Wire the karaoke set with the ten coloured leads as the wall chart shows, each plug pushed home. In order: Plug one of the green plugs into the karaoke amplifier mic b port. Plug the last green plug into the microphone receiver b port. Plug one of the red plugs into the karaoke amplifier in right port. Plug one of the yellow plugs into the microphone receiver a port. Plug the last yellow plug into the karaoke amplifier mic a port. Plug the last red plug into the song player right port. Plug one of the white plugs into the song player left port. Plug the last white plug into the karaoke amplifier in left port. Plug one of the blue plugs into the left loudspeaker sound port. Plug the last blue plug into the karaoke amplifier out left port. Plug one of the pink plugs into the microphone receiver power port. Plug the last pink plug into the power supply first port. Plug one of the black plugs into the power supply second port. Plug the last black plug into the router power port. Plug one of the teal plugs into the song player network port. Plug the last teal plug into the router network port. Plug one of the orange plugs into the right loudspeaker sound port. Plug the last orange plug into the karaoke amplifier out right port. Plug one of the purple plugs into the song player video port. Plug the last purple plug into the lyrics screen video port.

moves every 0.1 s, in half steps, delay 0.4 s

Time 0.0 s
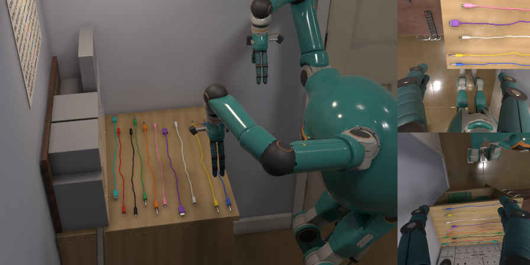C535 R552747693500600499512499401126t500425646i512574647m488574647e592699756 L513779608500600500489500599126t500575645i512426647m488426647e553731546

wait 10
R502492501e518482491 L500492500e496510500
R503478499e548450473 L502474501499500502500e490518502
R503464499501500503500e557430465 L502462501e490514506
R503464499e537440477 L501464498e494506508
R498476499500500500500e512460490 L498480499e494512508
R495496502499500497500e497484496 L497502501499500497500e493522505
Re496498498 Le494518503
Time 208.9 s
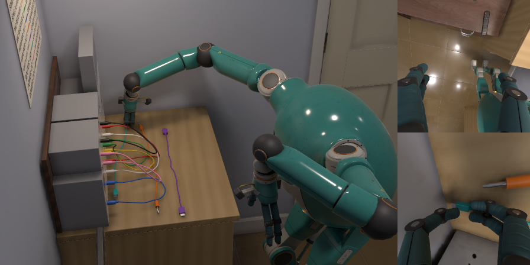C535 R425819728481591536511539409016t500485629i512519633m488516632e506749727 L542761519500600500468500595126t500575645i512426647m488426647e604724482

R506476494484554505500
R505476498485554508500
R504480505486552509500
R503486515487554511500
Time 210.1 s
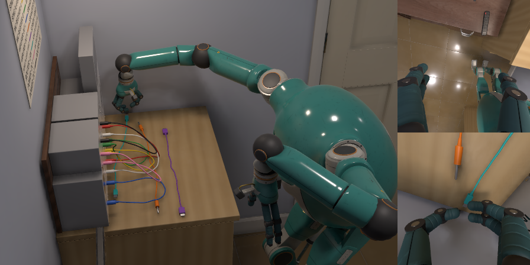C535 R426810729497598517414506449012t500485629i512514631m488514631e503748723 L542761519500600500468500595126t500575645i512426647m488426647e603725482

R498510499499518506500
R498508499501510503500t500499500
hold
hold
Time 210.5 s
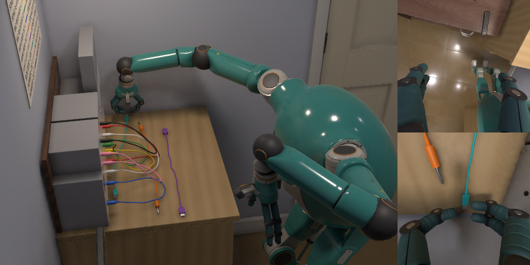C535 R425815730493599516402496479025t500478629i512520631m488520631e503750723 L542761519500600500468500595126t500575645i512426647m488426647e604725482

hold
hold
R500512496500502500500
R498526490500504500500
R498538490500504500500
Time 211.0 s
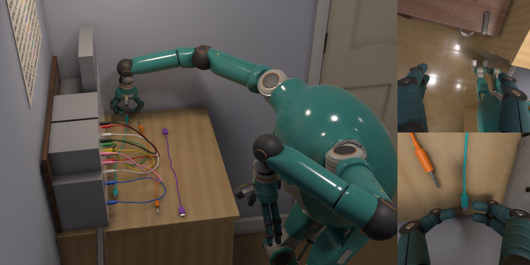C535 R424816730492598516401494486027t500477629i512522631m488521631e503750723 L542761519500600500468500595126t500575645i512426647m488426647e604725482

R498540495t500505500i500496500m500496500
R499534497500502500500i500495500m500495500
R499524497t500505500i500495500m500495500
R503514499i500495500m500495500
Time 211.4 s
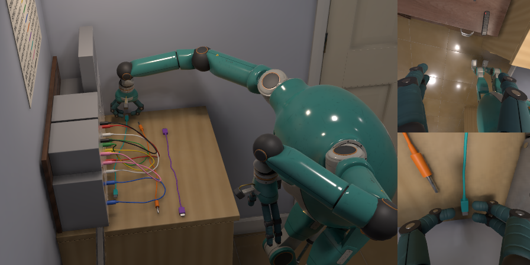C535 R424820728492598517401494487027t500477629i512522631m488521631e503751723 L542761519500600500468500595126t500575645i512426647m488426647e604725482

Rt500502501m500495500
R500512500t500502501i500496501m500495500
Rt500502501i500496501m500495500
Rt500498501m500500499
